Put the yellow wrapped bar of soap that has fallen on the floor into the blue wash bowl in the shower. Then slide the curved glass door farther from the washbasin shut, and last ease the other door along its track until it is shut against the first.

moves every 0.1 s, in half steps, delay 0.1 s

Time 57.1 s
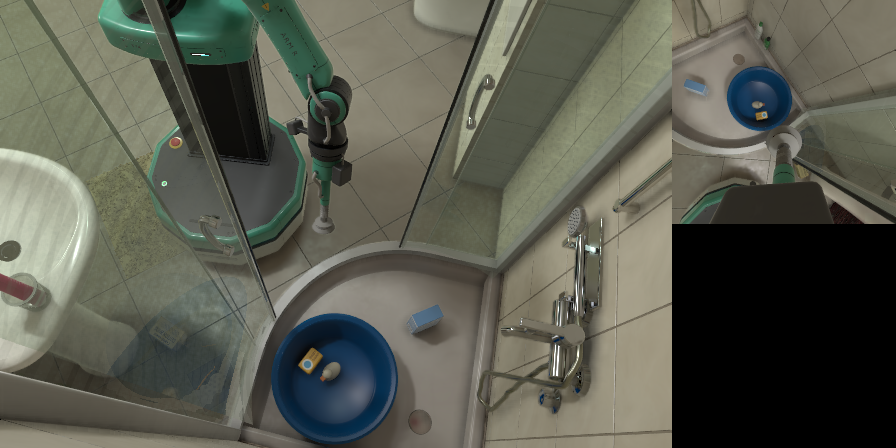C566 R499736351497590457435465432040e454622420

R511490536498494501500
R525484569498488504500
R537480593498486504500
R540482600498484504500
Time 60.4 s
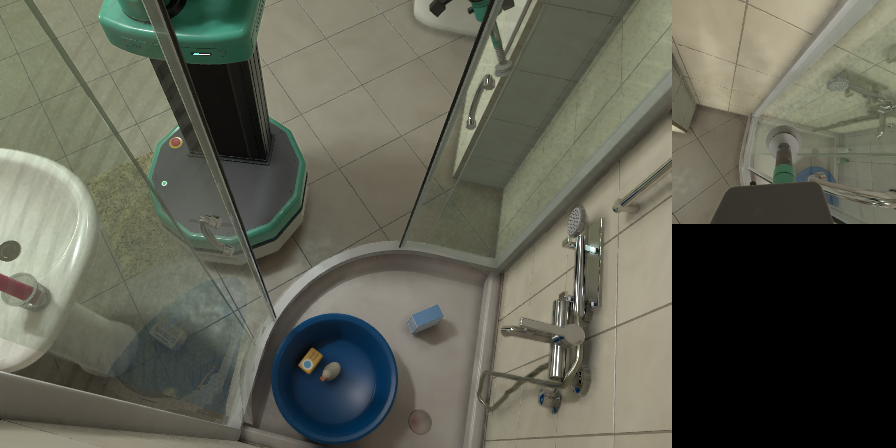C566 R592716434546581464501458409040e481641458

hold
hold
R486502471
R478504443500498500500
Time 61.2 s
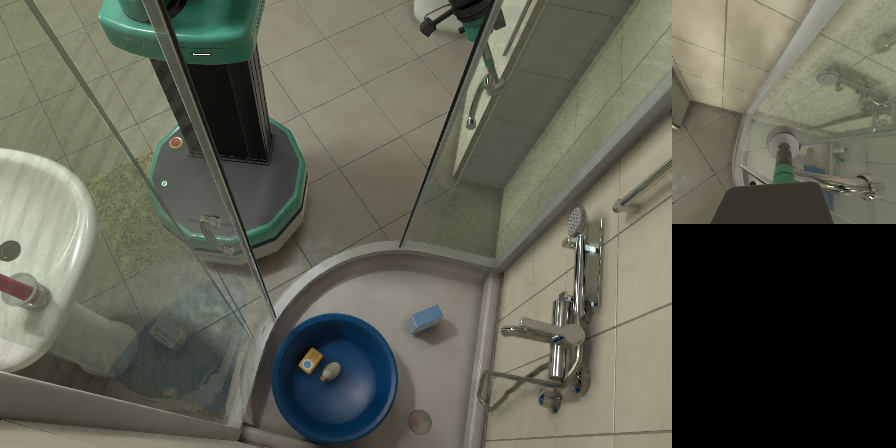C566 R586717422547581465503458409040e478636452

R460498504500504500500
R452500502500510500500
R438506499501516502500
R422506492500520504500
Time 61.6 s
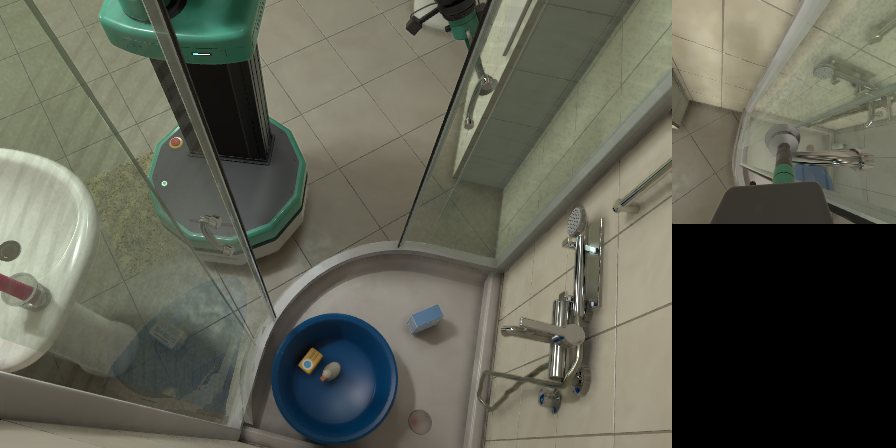C566 R579716423547580463499459409040e474628453

R413506489500522504500
R405506484502524503500
R404506482503524505500
R404504482502524503500
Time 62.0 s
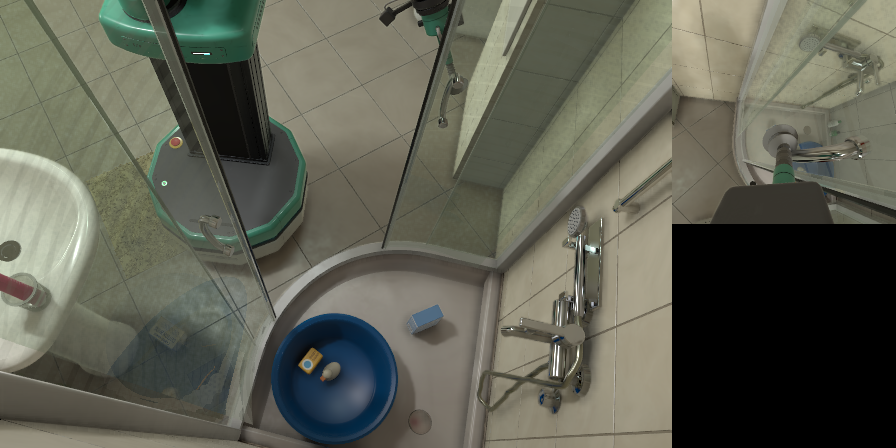C566 R563716422540581457486459410040e467621454

R405502484502524503500
R404502482502522503500
R405504480
R406504479501502502500
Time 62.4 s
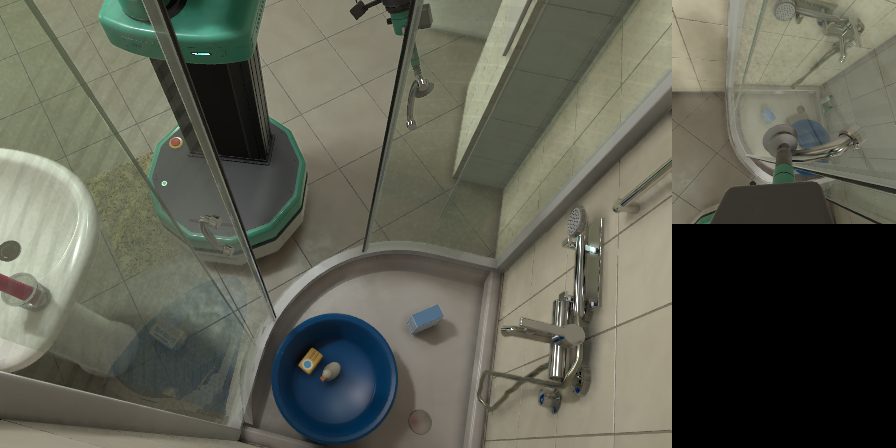C566 R545716419532582453474460412040e458614455

R411504478501492502500
R417504477499486503500
R427504478499484503500
R434504478499486503500
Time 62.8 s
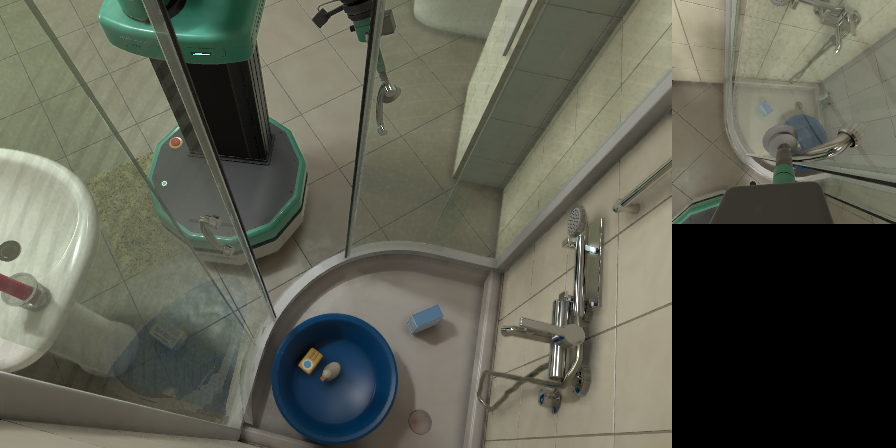C566 R529716415535582456480460410040e446607453

R442502480501488502500
R448502481501490502500
R459502483498492501500
R467502485498494501500
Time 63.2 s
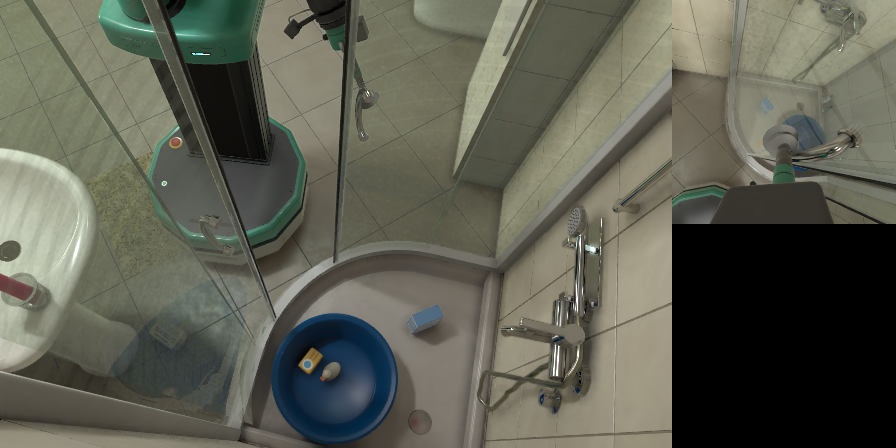C566 R518716411539583460489461409040e436603451

R473502487498494501500
R476502489
R483502492
R492502495501500502500
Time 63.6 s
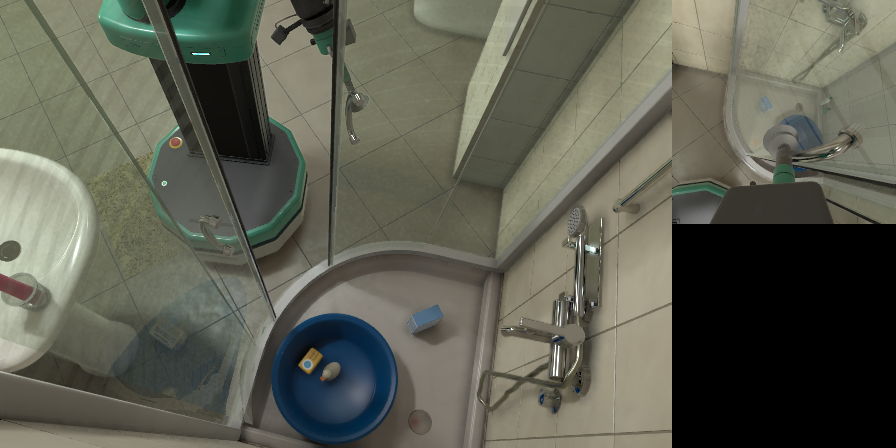C566 R514716410541582461493460409040e432602451

hold
R493502497500500500500
hold
hold
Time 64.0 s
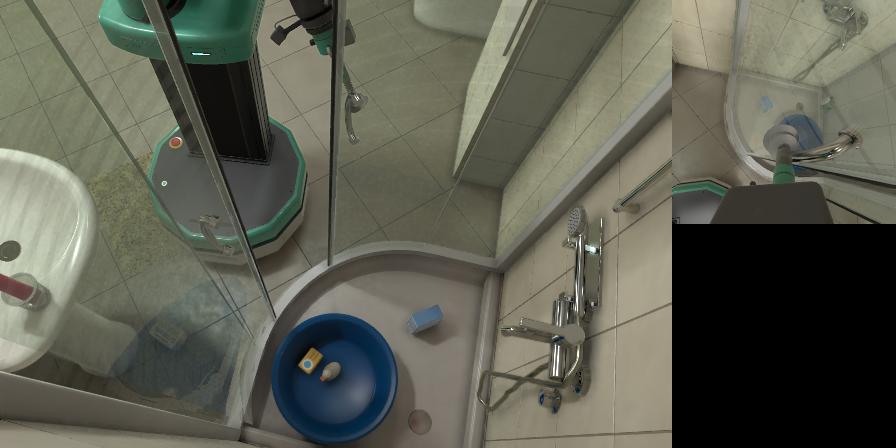C566 R514716410541583461493460408040e432602451

R498498527500502507500
R495496555500502514500
R461500558501500516500
R427496527499498513500
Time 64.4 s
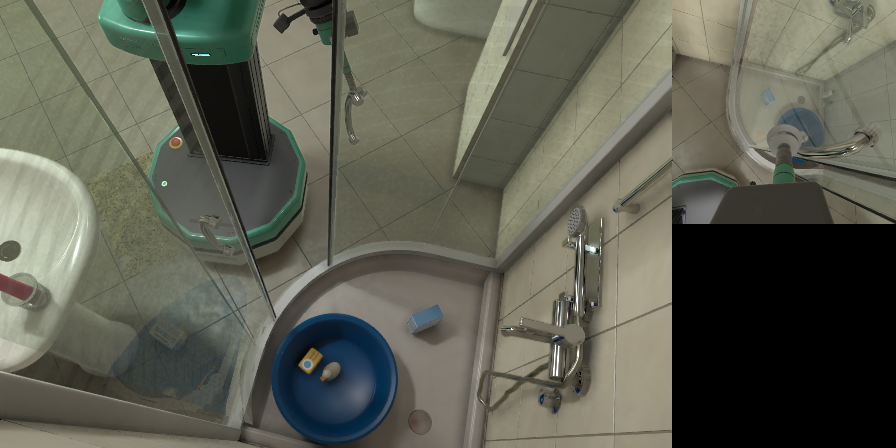C566 R513716416535585460495460409040e433601453

R405498484502498511500
R402500453506498510500
R406502436510496512500
R411502433511496514500
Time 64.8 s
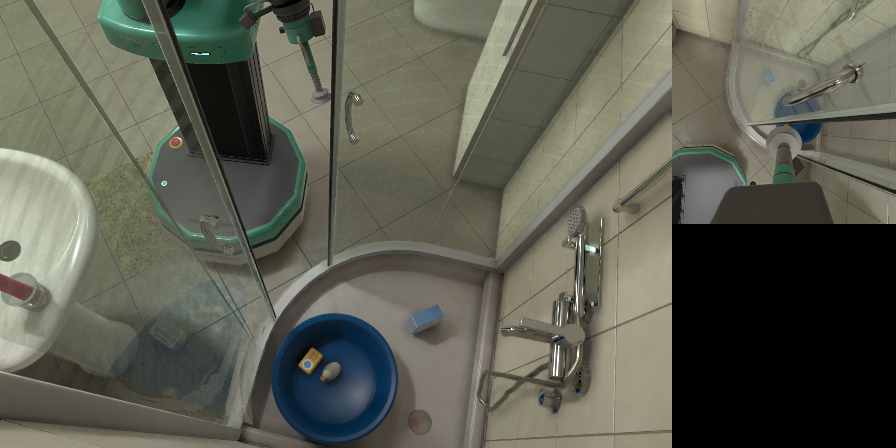C566 R493716412529588463500462408040e423597454

R410502429511496514500
R411500426509496514500e497486476
R412498423503496512500e494494480
R412498421499496510500
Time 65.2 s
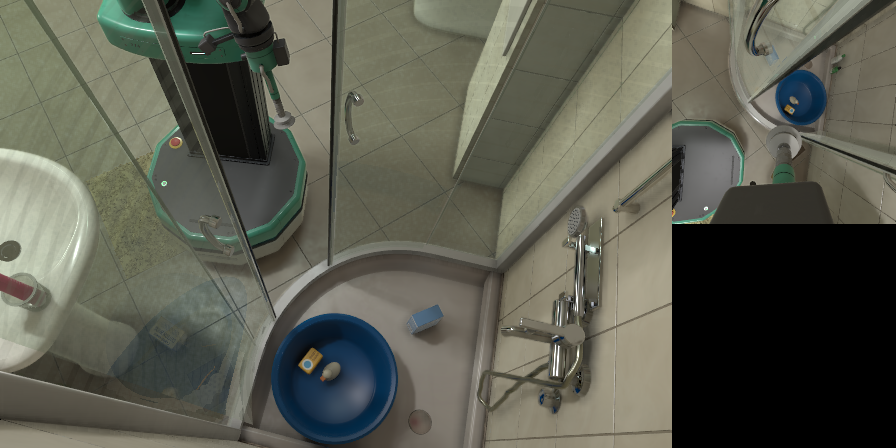C566 R476716396521593471505469405040e418593450

R412500421494496506500
R414500419490496504500
R417498417488496503500
R423498416488496503500
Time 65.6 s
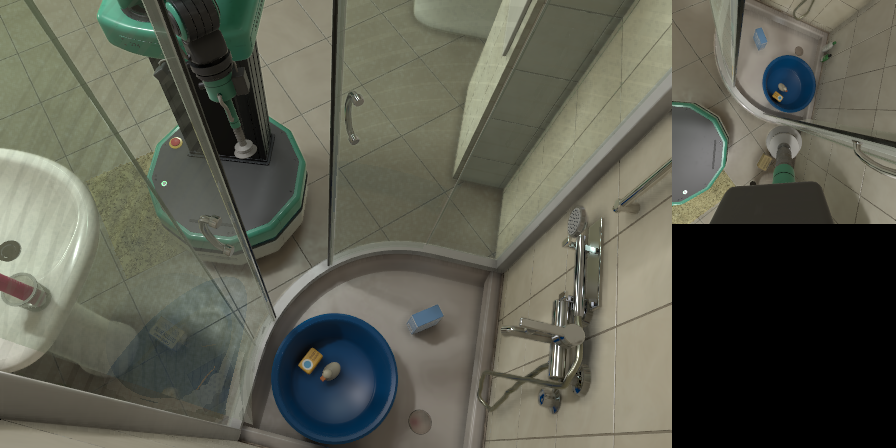C566 R458716379519593468508466407040e416593446

R427498414488496500500e494514468
R430500414490494499500
R432500411492494498500
R434502409492494498500
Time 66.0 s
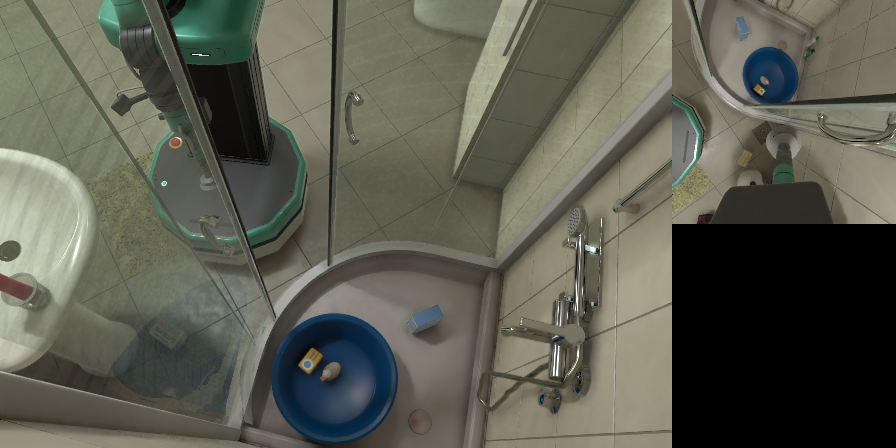C566 R445715361521590462511459409040e414595440

R435504404492496498500
R439502404492496498500
R446500411493496497500
R456500426493496497500
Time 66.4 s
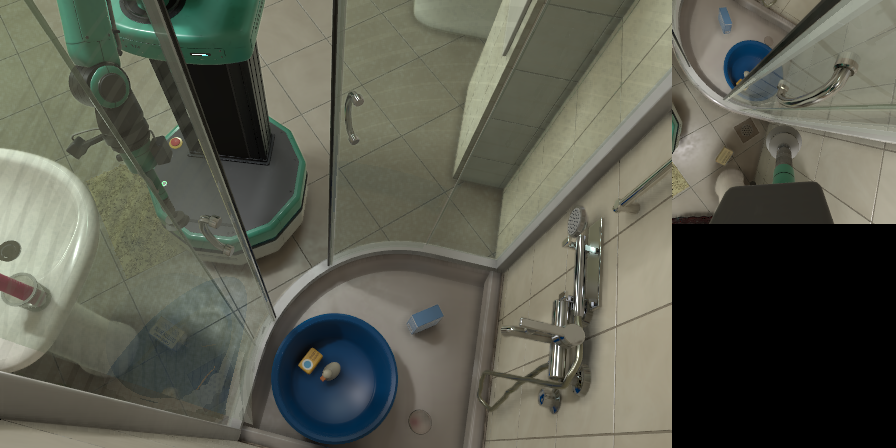C566 R432716340525588459513455412040e411601428

R470498453
R487498482
Re502512503
hold
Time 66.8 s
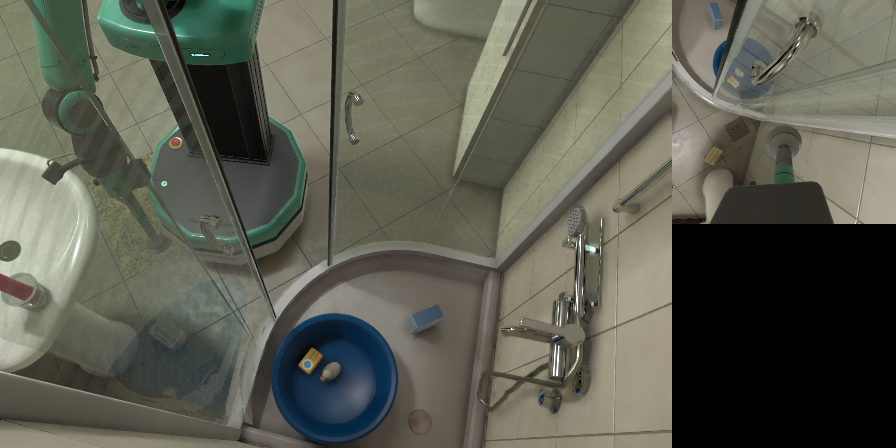C566 R427716331526587458514453413040e408604421

R499500503
hold
R517502501
R546504497
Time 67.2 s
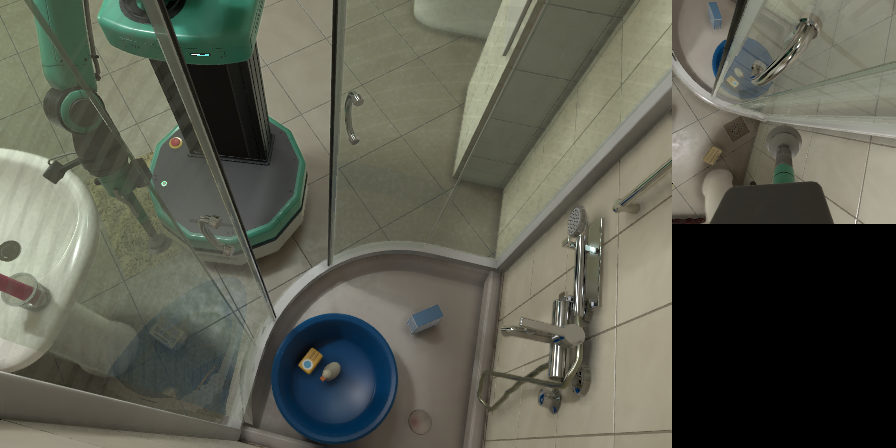C566 R428716331526587457513453413040e408605421

R559504500500502500500
R555502505500504500500
R539500513499506498500
R523500526500506500500
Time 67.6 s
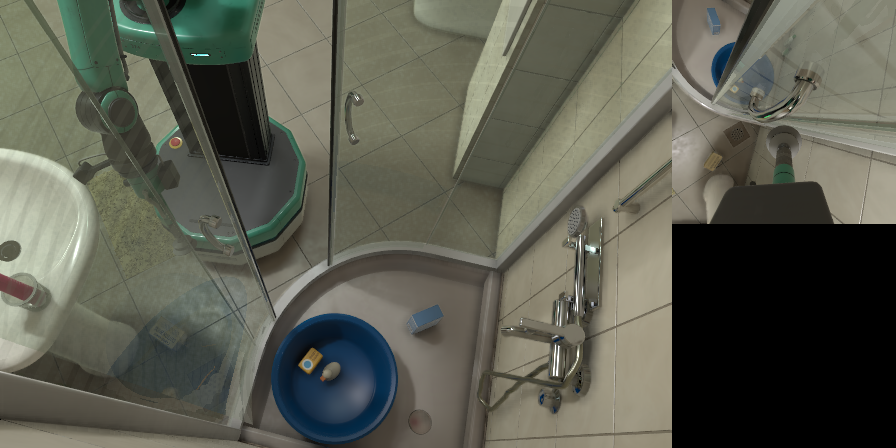C566 R439717332525587457512453413040e413605421

R513500536502508499500
R514498541503508501500
R524504553506510501500
R537506562506512501500
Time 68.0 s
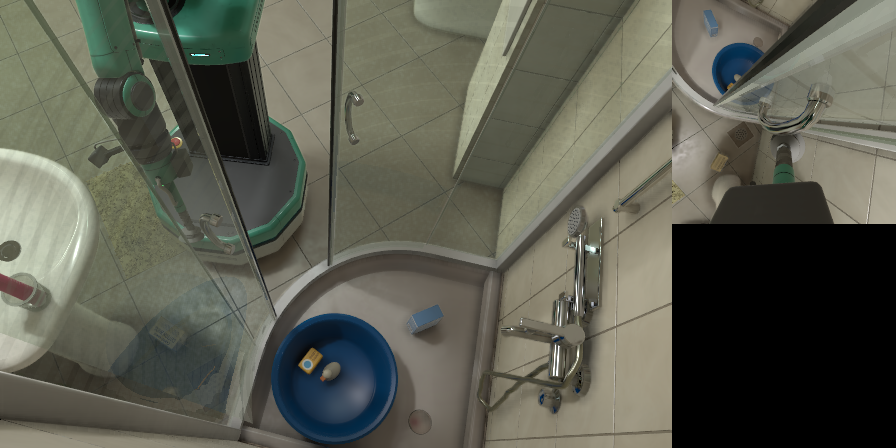C566 R442716338522587456507453412040e415602425

R542504563507514500500
R541500557506514501500
R542498552506514501500
R542498556504514500500
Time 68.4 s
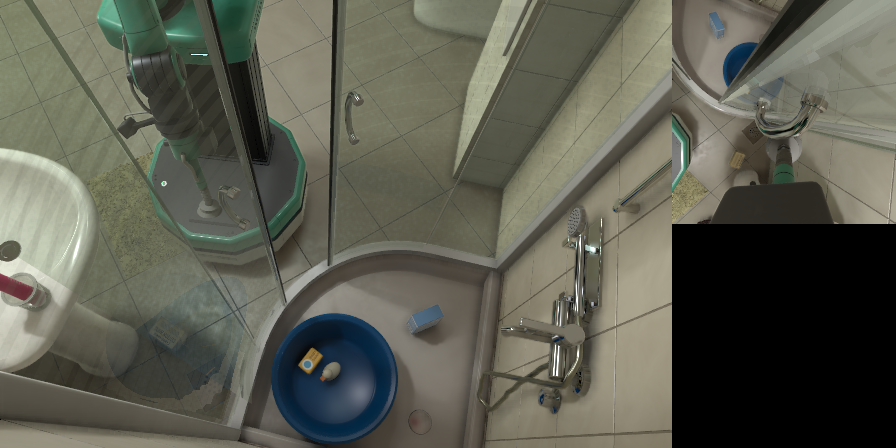C566 R449717350516589457499457410040e418599430

R542496559504516500500
R544494559504518500500
R546496558504516500500
R550496556502512499500
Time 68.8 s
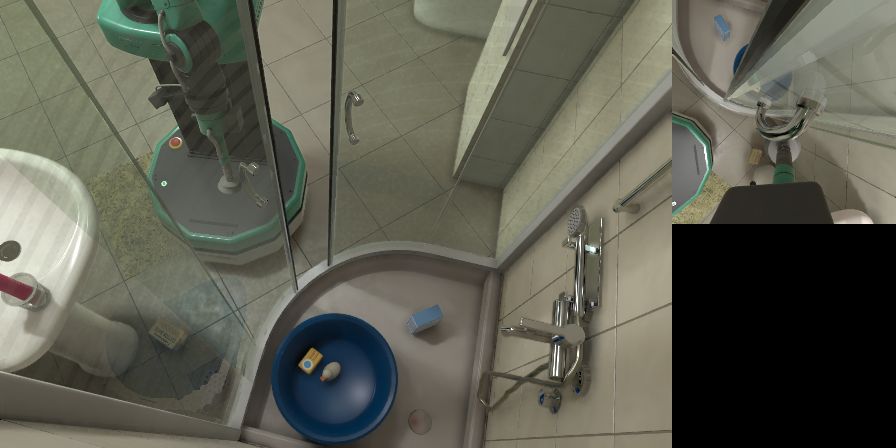C566 R457717363510591460490461409040e420597437

R551496555499508498500
R553496554498504497500
R554496551498502497500
R551496548498502497500
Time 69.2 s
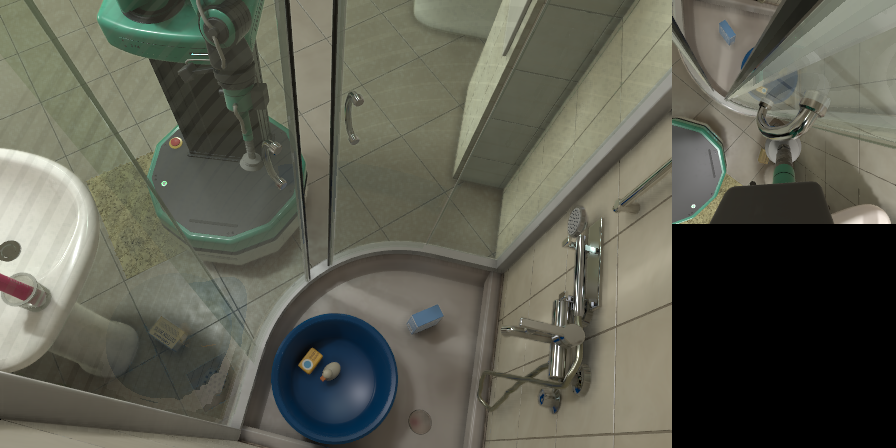C566 R466717375508591459486460409040e422597443

R548496543
R544496536498502497500
R538498530
R531498523
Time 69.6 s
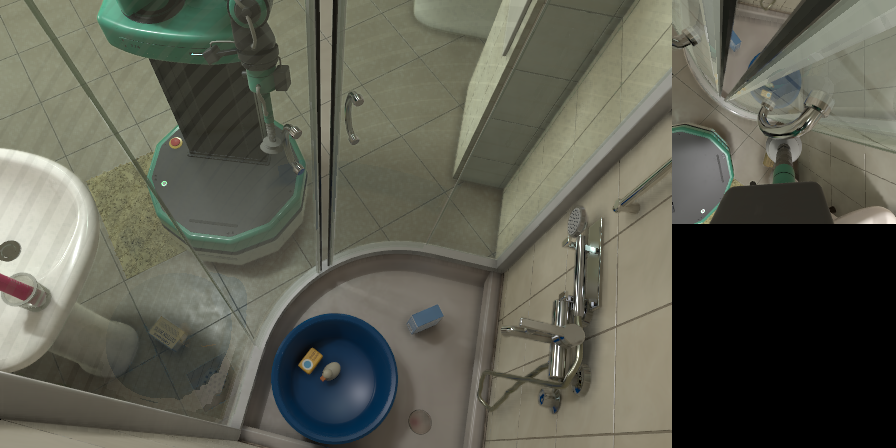C566 R475717384508590458484459410040e423598446

R526498519
R521498515
R517498513499502498500
R510498505
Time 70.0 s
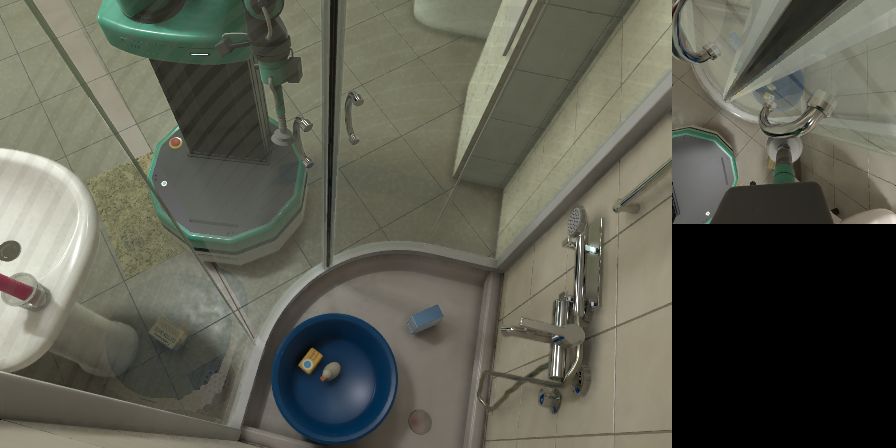C566 R479717388508590457484459410040e425598447

R510496501499500498500
hold
hold
R486494485
R460494473
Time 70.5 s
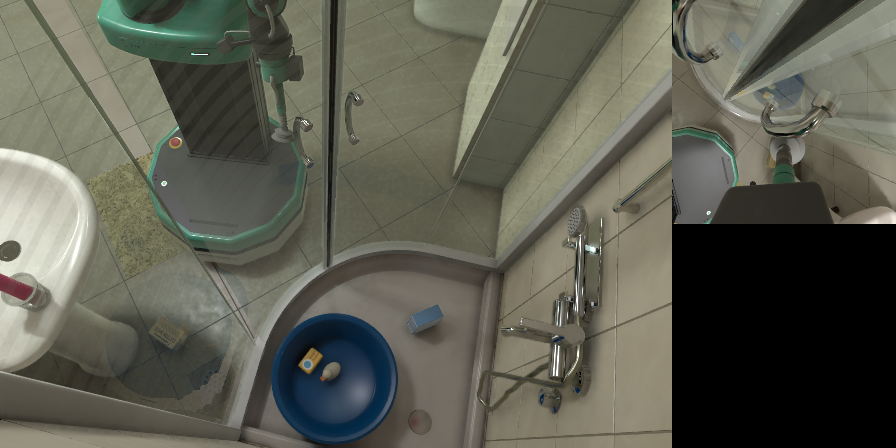C566 R479717389508590457484459410040e425598447

R432496467499502503500e479490497
R424498465
R423498464499502506500
R423498464500502507500
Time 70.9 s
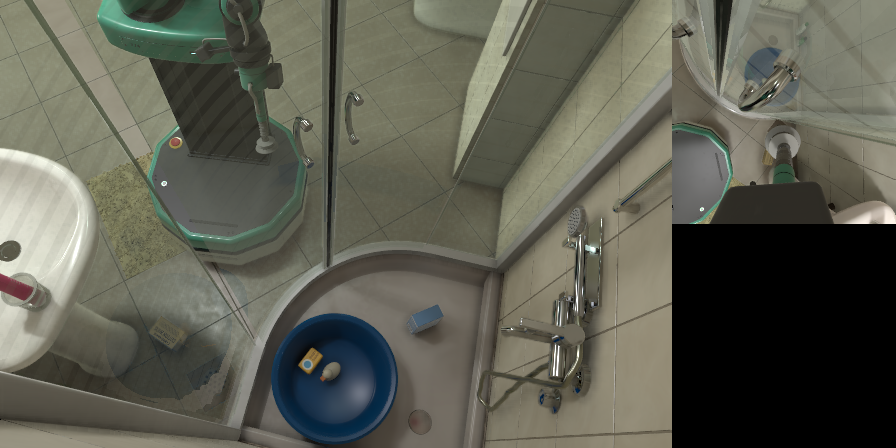C566 R468716383508590457484459410040e420596447

R423498464500502507500
R421500465498502508500
R433500469497502507500
R445498476499502506500
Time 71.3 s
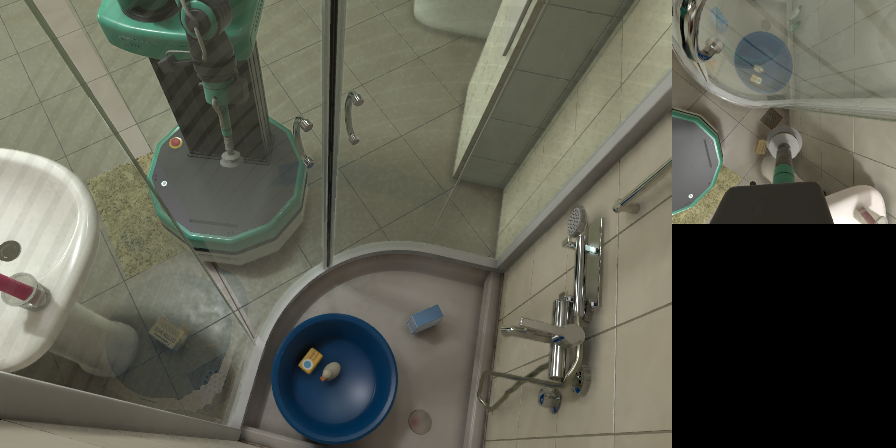C566 R453716375504590457485458411040e417595447

R467498485
R490498495499500503500
hold
hold
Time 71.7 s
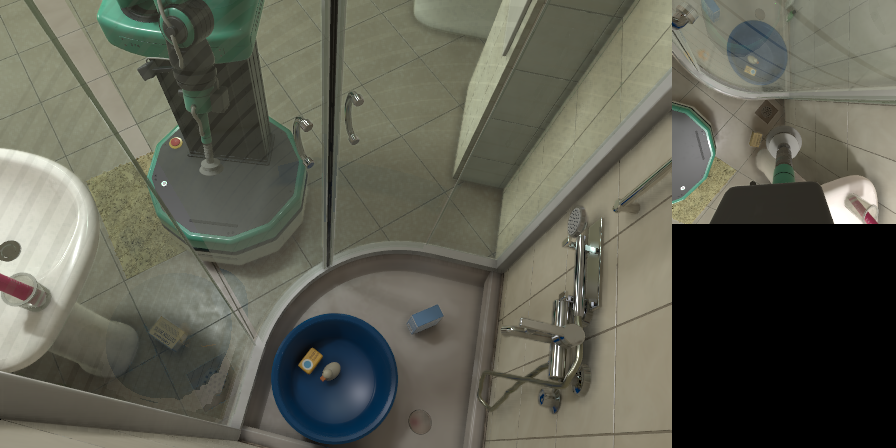C566 R445716371501590456485457411040e415595446

hold
hold
hold
R499498503
hold
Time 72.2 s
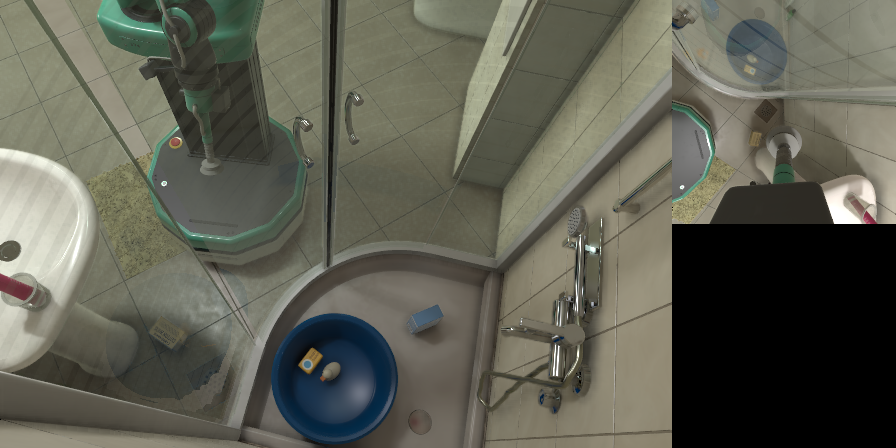C566 R446716371501590456485457411040e416595446

R498500501
hold
hold
Re504498495
hold
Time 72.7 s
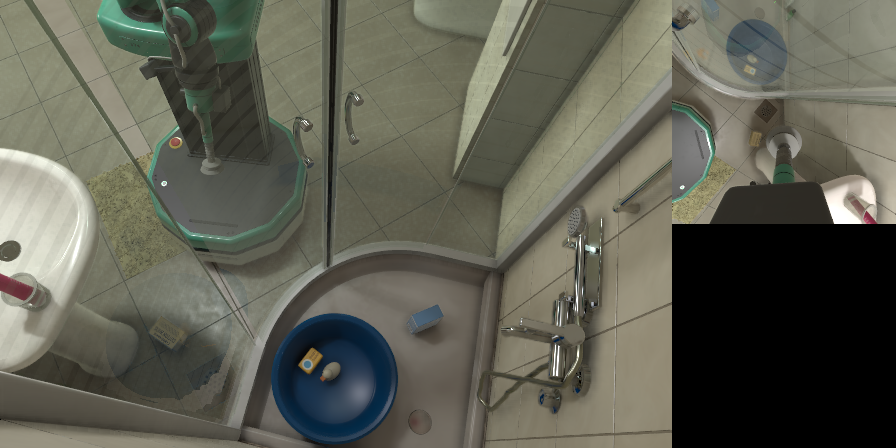C566 R446716371501590456485457411040e416595446

hold
hold
hold
hold
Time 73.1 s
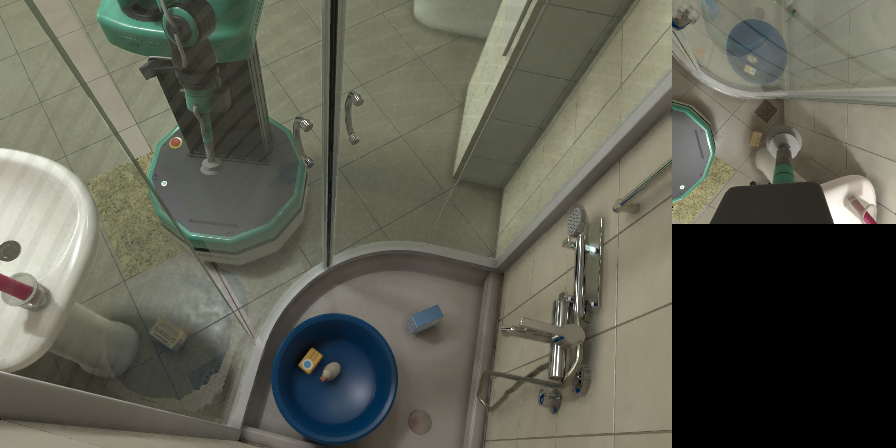C566 R446716371501590456486457411040e416595446

hold
hold
hold
hold
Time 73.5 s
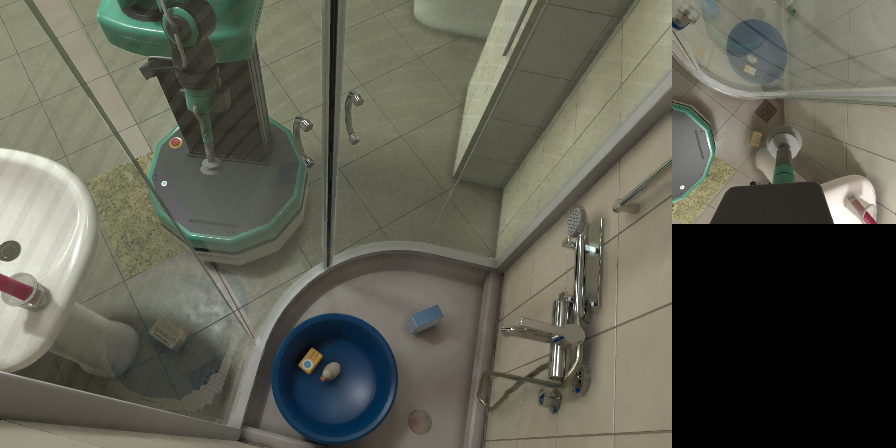C566 R446716371501590456485457411040e416595446

done
